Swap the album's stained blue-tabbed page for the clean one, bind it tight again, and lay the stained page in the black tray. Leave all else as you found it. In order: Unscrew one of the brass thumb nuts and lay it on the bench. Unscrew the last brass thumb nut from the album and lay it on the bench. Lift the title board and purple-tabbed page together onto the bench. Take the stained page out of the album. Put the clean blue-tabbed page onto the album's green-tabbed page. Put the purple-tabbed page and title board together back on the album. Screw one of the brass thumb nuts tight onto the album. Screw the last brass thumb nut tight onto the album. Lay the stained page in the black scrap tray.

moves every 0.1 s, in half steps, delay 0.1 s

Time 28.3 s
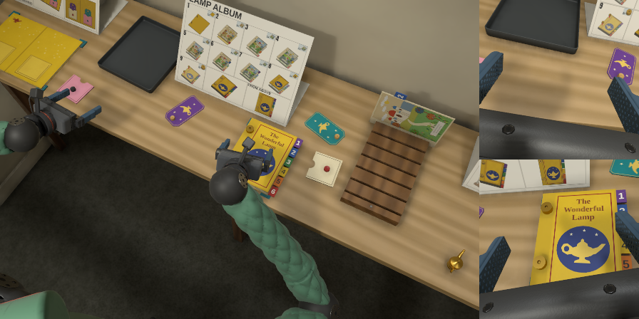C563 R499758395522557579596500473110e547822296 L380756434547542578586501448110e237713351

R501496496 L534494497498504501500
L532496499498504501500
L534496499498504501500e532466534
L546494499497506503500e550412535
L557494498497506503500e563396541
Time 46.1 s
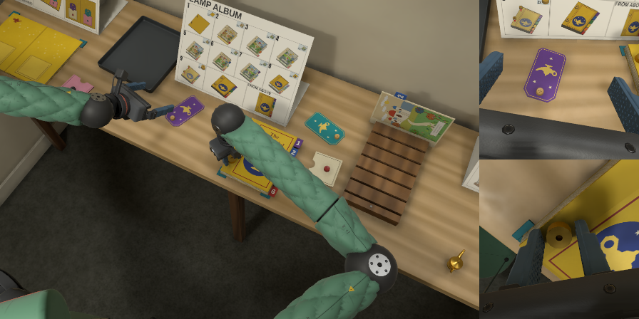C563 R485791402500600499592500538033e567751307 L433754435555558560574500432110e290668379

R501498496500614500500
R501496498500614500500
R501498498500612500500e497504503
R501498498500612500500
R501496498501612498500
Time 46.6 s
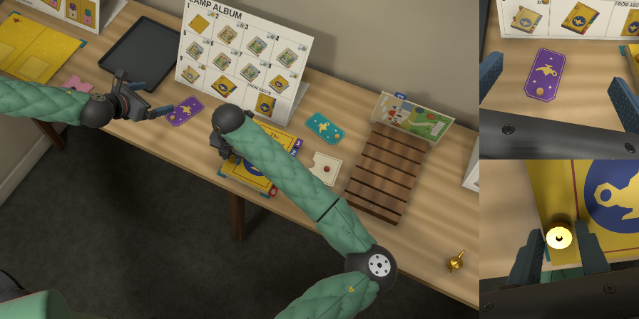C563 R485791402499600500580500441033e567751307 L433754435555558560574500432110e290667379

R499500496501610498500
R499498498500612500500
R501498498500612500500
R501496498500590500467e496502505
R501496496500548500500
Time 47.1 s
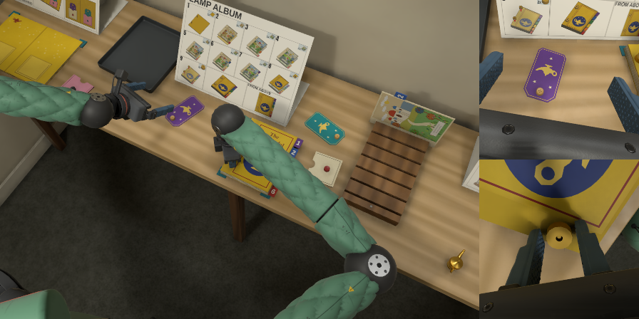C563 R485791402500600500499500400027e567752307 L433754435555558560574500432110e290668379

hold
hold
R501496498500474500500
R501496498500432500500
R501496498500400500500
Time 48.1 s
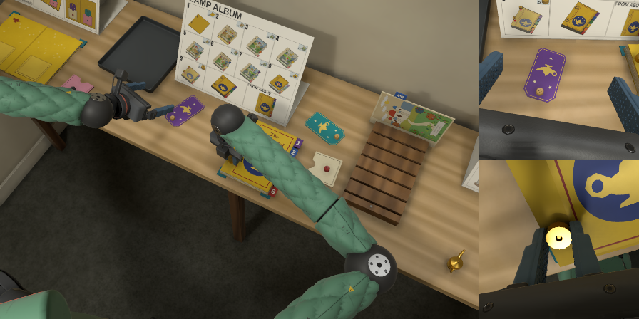C563 R485791401500600500591500460023e567751307 L433754435555558560574500432110e290668379

R501496498499390502500
R501496498499388502500e496496505
R501496498500386500500
R501496498502388501500
R501494498501388502500
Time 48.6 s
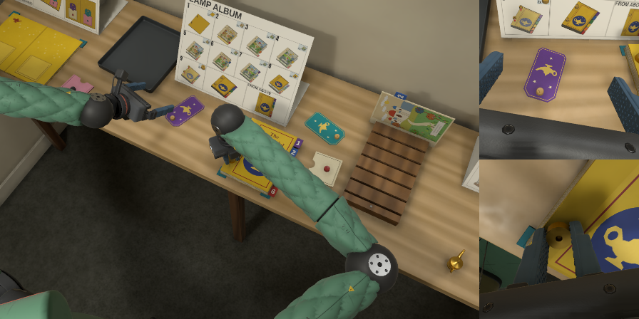C563 R485791401500600500583500555023e567750307 L433754435555558560574500432110e290668378

R501494498499388502500
R499496496500388500500
R499496496500388500500
R499494496500384500500
R501494498500388500500
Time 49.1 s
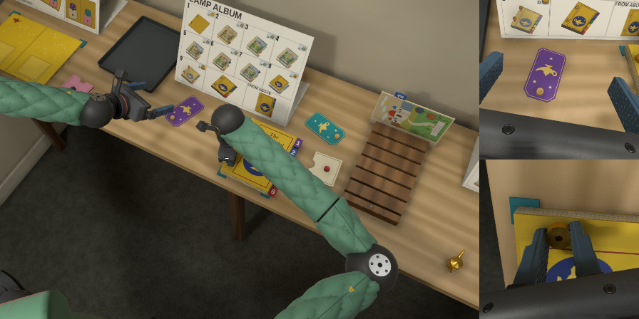C563 R485791401500600500498500600023e567750307 L433754435555558560574500432110e290668378

R501494498500386500500e496496505
R501494498500390500500
R501494498500388500500
R501496498500386500500
R501496496500386500500
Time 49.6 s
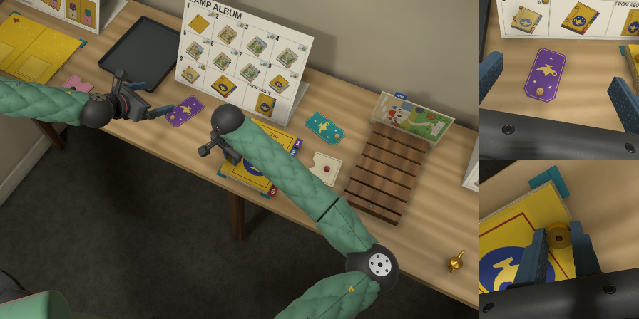C563 R485791402500600500414500552023e567750307 L433754435555558560574500432110e290668378

R501494496500386500500
R501494498500388500500
R501494498500386500500
R501496498500398500500
R501496496500438500500
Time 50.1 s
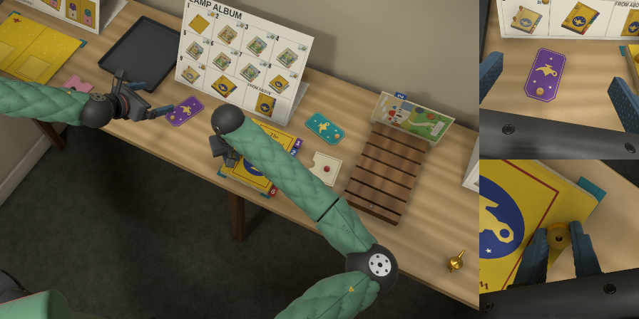C563 R485791402500600500410500457023e567750307 L433754435555558560574500432110e290668378

R501496496500476500500
hold
hold
hold
R501494498
R499494498
R499492498
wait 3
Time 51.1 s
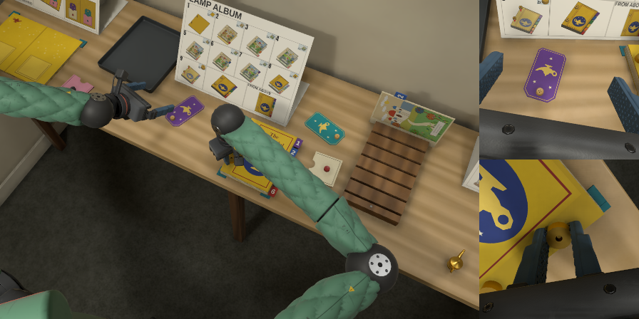C563 R485791401500600500415500448023e567750307 L433754435555558560574500432110e290668378

R499494496500500500515
R499494496500500500509
hold
hold
R501498498500508500500
R501498498500544500500e497500503
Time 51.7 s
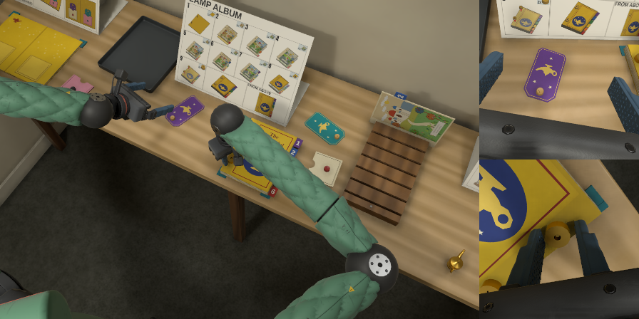C563 R485790401500600500414500449032e567750307 L433754435555558560574500432110e290668378

R501498498500586500500
R501498498500608500500
R501500496500614500500
R501496498500614500500
R501496498500610500500e496502505
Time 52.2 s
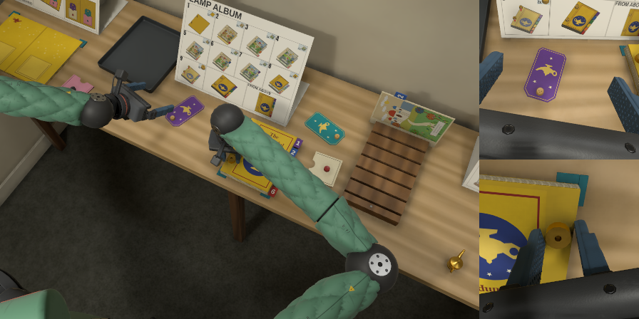C563 R485790401500600500406500534032e567750307 L433754435555558560574500432110e290667379

R501498498500614500500
R501496498500612500500
R501494498500614500500
R501498496500612500500
R501498496500612500500
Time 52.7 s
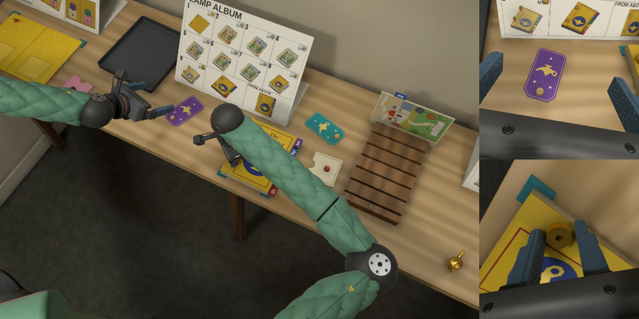C563 R485790401500600500479500598032e567750307 L433754435555558560574500432110e290668379

R501498498500614500500
R501496498500614500500e496498505
R501496498500614500500
R501496498501612498500
R499496498500614500500
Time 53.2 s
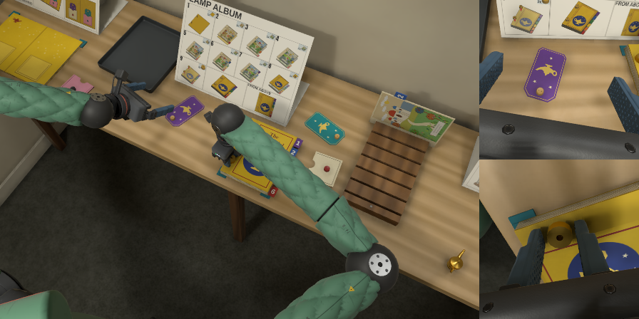C563 R485790401500600500572500569032e567749307 L433754435555558560574500432110e290668378

R499498498500612500500
R501498496500612500500
R501498496500612500500
R501496498500612500500
R501496498501614498500
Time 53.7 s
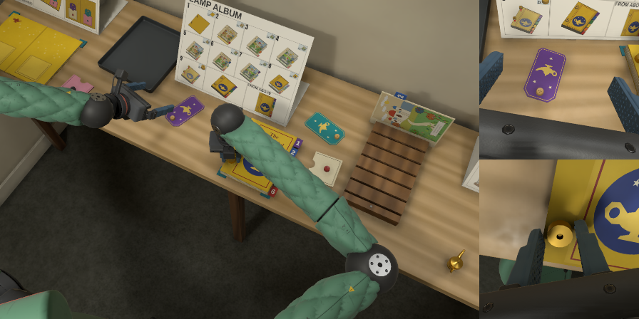C563 R485790401499600500597500475032e567750307 L433754435555558560574500432110e290668378

R501498498501612498500
R501498498500614500500
R501498498500612500500
R501496498500612500500
R501496498500614500467e497502503
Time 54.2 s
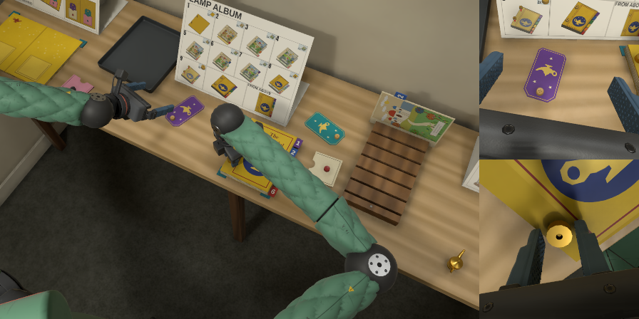C563 R485790401500600500532500405032e567751307 L433754435555558560574500432110e290668378

R501496496500586500500
R501498496500542500500
hold
hold
R499500498500470500500
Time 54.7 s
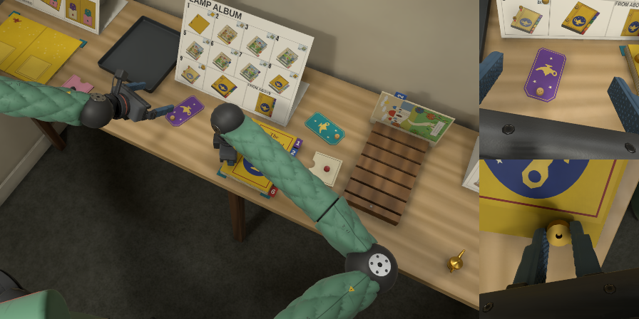C563 R485790401500600500492500400024e567750307 L433754435555558560574500432110e291668379

R499500498500426500500
R499500498500396500500
R501500498500384500500
R501500498500384500500
R501500498500386500500
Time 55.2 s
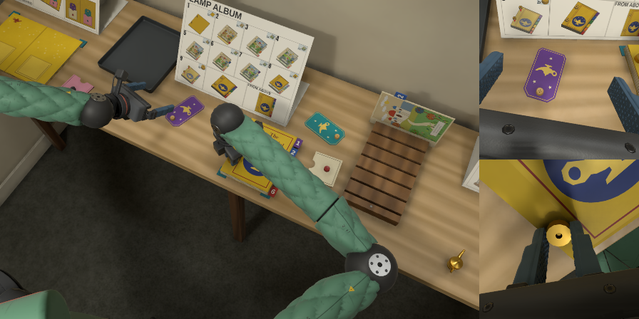C563 R485790401500600500568500427024e567750307 L433754435555558560574500432110e291668379

R501500498500384500500
R499500498500384500500
R499500498500384500500
R499500498500386500500
R499500498499386502500
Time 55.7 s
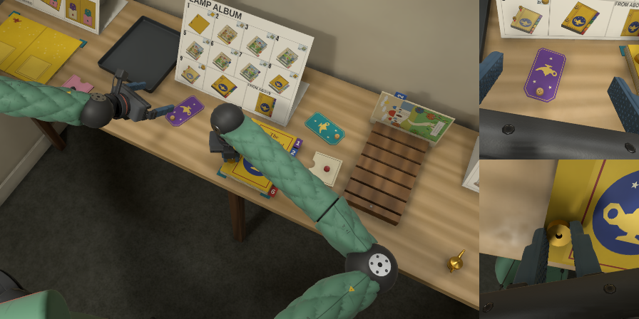C563 R485790401500600500598500518024e567750307 L433754435555558560574500432110e291668379

R499500498499382502500
R499500498500384500500e496502505
R499500498499384502500
R499500498499384502500
R499500498499386502500
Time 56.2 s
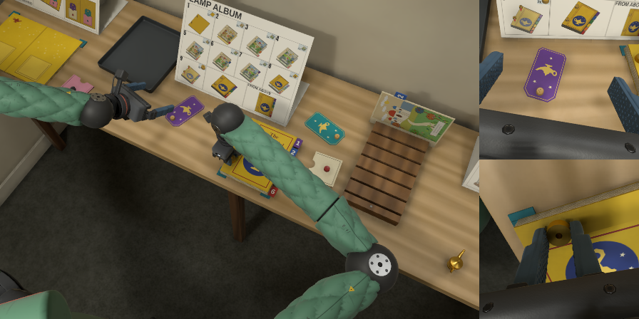C563 R485790401500600500537500593024e567750307 L433754435555558560574500432110e290668379

R497500497499384502500
R497500497499386502500e496502505
R497500497499382502500
R497500497499384502500
R497500495499384502500
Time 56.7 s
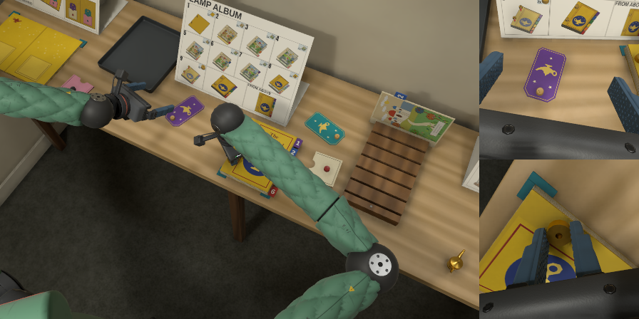C563 R485790401500600500440500580024e567749307 L433754435555558560574500432110e290668378

R499500496500386500500
R499500496500386500500
R499500496499384502500
R499500496498384501500e497504503
R499500496498384499500
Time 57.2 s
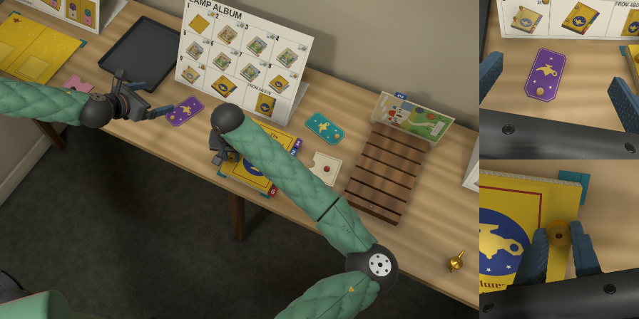C563 R485790402500600500400500492024e567749307 L433754435555558560574500433110e290668379

R499500496500398500500
R499500496500440500500
R499500496500476500500
hold
hold
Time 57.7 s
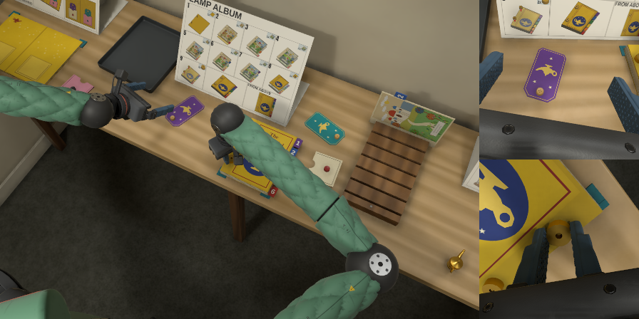C563 R485790402500600500415500448024e567749307 L433754435555558560574500432110e291667379

R499500496500500500515
R499500496500500500509
hold
hold
hold
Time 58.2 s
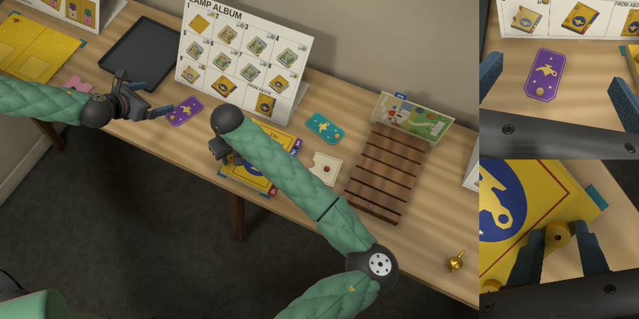C563 R485790401500600500415500448033e567749307 L433754435555558560574500432110e290667379

hold
R501496498500512500500
R501496498500552500500
R501498498500590500500
R501498498500610500500
R501498498500616500500
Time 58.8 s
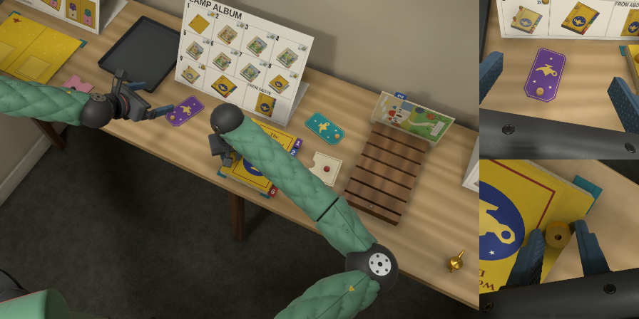C563 R485790401500600500400500500033e567750307 L433754435555558560574500432110e291667379

R501496496500616500500
R501498496500616500500
R501498498500616500500
R501498498500618500500e496504505
R501496498500620500500
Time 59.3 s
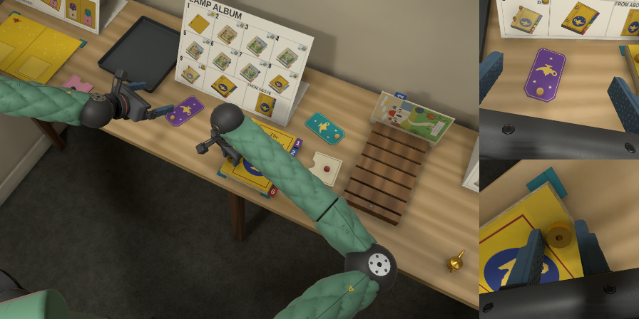C563 R485790401500600499449501586033e567750308 L433754435555558560574500432110e291668379

R501496498502616501500
R501496498502616501500
R501498496500616500500
R501498496500618500500
R499498498500618500500
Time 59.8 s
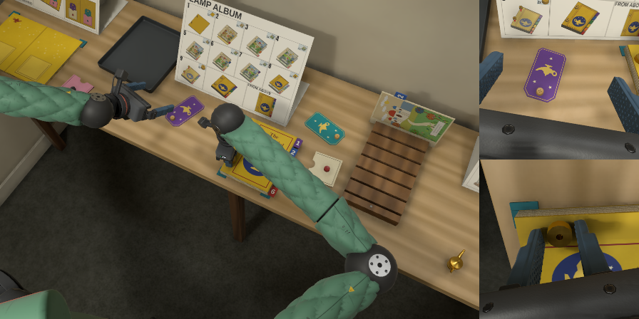C563 R485790401500600500550500586033e567751307 L433754435555558560574500432110e290668379

R499496498500616500500
R501496498500616500500
R501498498500618500500
R501498498500616500500e497504503
R501498496500618500500
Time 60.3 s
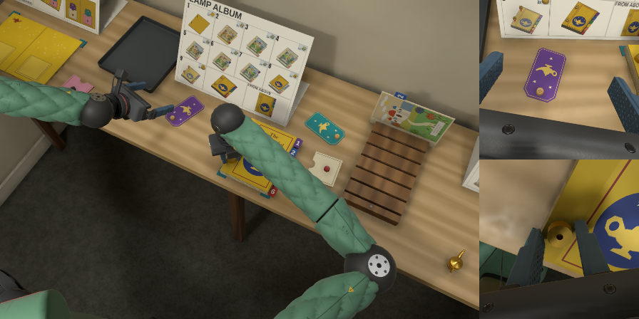C563 R485790401499600500600501501033e567752307 L433754435555558560574500432110e291668379

R501496496500618500500
R501498498500616500500
R501496498500618500500
R501498498498616499500
R501498498498616499500
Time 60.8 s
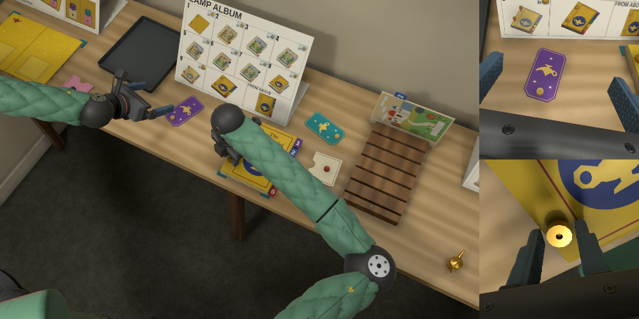C563 R485790401500600500551500414033e567753307 L433754435555558560574500432110e290667379

R499496498500612500467e496500505
R501496496500574500500
R501496496500530500500
R501498496500506500500
R499498498500494500500
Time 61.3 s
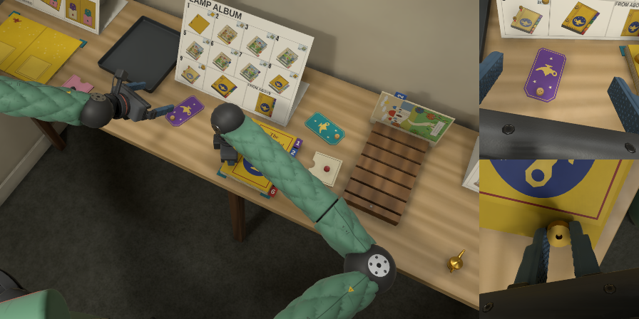C563 R485790401500600500498500400022e567752307 L433754435555558560574500432110e290667379

R499498498500458500500
R499498498500414500500
R501498496500388500500
R501498496500382500500
R501498498500382500500
